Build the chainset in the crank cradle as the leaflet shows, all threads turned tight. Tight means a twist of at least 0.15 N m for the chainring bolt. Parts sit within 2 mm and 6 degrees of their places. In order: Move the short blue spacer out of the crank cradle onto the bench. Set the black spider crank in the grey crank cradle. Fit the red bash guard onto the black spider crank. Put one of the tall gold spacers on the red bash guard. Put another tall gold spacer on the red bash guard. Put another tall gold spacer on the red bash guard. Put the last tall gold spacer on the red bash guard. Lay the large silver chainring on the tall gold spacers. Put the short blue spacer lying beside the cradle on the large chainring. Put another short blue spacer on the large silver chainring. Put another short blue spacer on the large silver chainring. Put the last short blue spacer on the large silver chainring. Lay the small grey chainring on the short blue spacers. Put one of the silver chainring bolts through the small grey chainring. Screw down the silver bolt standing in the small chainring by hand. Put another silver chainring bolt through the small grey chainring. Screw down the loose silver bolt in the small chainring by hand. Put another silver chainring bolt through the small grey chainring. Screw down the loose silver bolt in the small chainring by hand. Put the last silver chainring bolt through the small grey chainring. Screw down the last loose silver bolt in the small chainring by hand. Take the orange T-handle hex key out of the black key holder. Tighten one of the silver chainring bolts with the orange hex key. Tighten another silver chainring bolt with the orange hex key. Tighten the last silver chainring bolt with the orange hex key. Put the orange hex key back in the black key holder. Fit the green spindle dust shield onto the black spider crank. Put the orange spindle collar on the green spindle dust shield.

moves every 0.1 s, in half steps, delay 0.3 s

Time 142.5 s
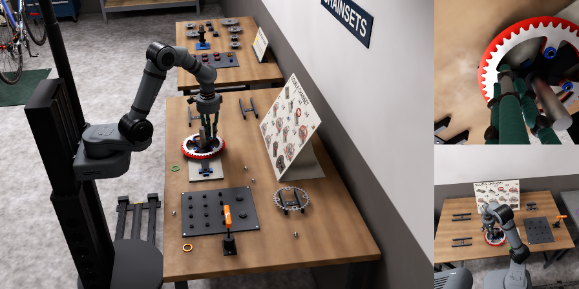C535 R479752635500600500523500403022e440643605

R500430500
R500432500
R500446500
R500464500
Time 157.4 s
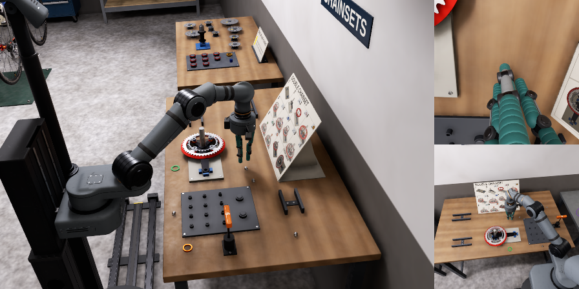C535 R514754591499600500560501580024e468670556

hold
hold
hold
hold
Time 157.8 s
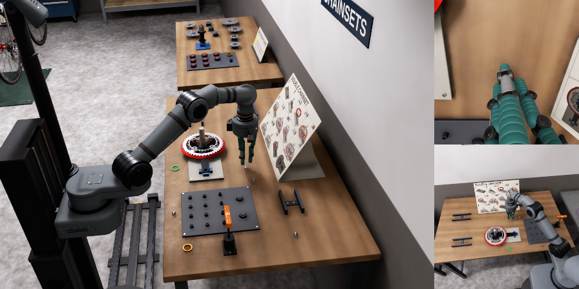C535 R515755590500600500561500579024e468670556

R499510498500502500500
R497522497500504500500
R497524497
R499520498
R500516500
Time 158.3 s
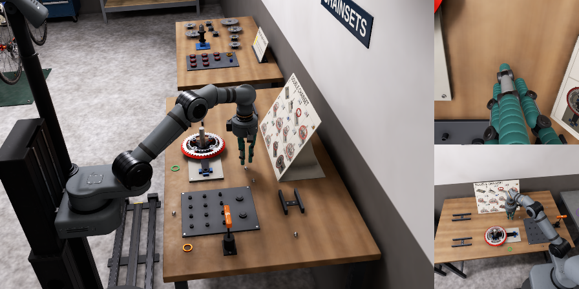C535 R515757590500600500562500579024e468670556

R500516500
R500516500
R500514500
hold
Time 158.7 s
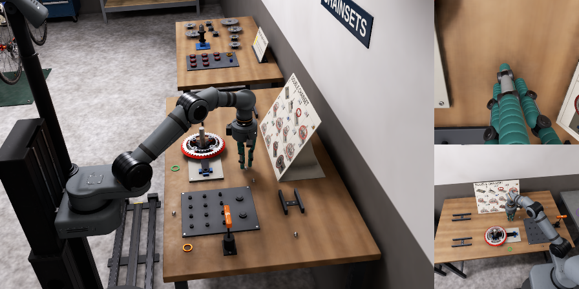C535 R514761590500600500562500578024e468672556

hold
hold
R500502500
hold
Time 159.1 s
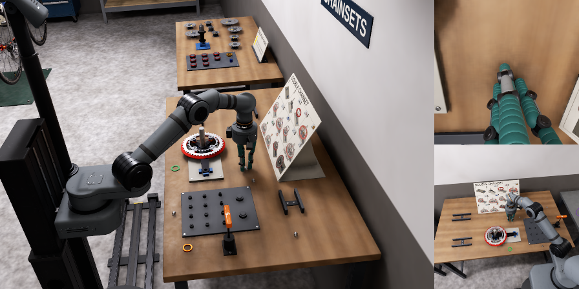C535 R514763590500600500562500578024e469672556

R500500500
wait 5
R500498500
R500496500500500500489
R500496500
hold
hold
hold
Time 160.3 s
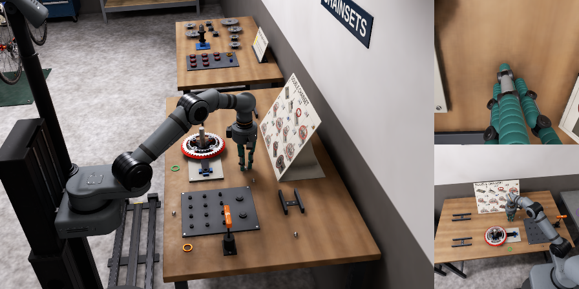C535 R514762590500600500562500578018e469672556

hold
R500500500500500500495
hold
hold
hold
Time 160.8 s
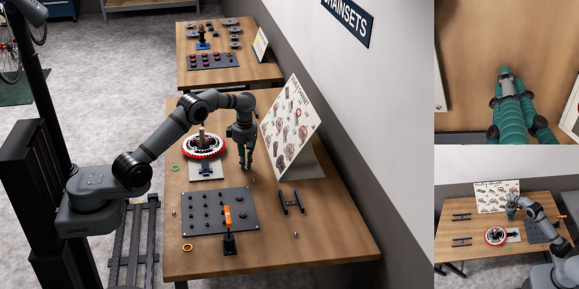C535 R514762590500600500562500578017e469672556

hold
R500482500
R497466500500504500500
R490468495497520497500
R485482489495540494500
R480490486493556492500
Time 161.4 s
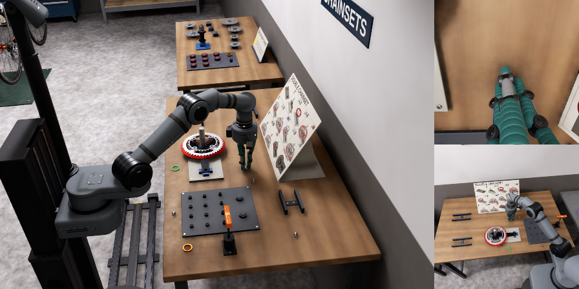C535 R514758590500600500563500578017e468670555

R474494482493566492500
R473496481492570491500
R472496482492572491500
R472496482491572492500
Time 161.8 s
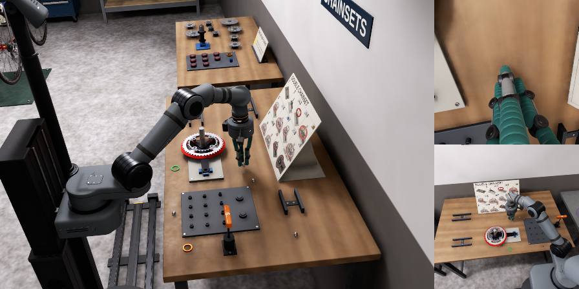C535 R511756588505600496585498553017e463664554

R472498482491572492500
R472498482491572489500
R472496482491570489500
R471496485492570491500e492504507
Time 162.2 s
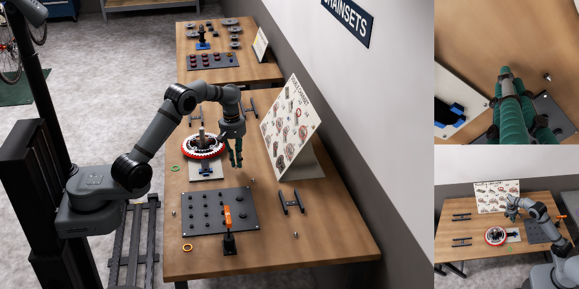C535 R504755583507599485600492495016e458661555

R474496485492572491500
R472494482492572488500
R469494479493570485500
R467494481492570481500
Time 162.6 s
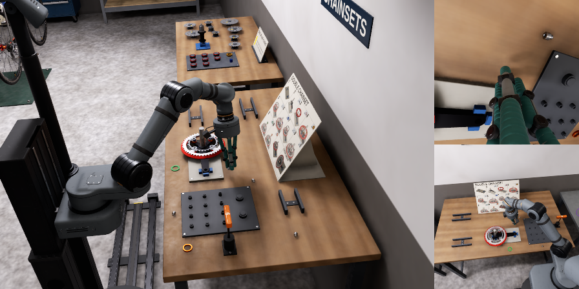C535 R498754580505597477586484451016e456661557

R469494479490568477500
R472498482492566472500
R476500484492566470500
R474500482492566470500
